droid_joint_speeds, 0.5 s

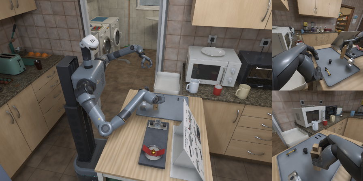R joints 37 43 -28 113 72 -63 42, 569 -21 131, -25 59 -77, 92 40 1, 24, tips 17 25 123, 25 66 125, 6 66 125, -13 42 57. L joints -17 69 38 124 112 -65 20, 464 324 222, -1 -66 -75, -98 17 -13, 12, tips 17 -26 108, 26 -66 109, 6 -44 74, -13 -40 66. Torso joints 658. Base. Camera 551 -1178 1005, -10 82 -56, 99 12 0

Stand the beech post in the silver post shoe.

[-0.21, 0.34, 0.42, 0.20, 0.00, -0.09, 0.33, 0.90, 0.000, 0.000, 0.000, 0.000, 0.000, 0.000, 0.000, 0.000, 0.000, 0.000, 0.000, 0.000, 0.00, 0.00, 0.00, -0.01, 0.00, 0.00, 0.00, 0.87, 0.000, 0.000, 0.000, 0.000, 0.000, 0.000, 0.000, 0.000, 0.000, 0.000, 0.000, 0.000, 0.000, 0.000, 0.000, 0.000]
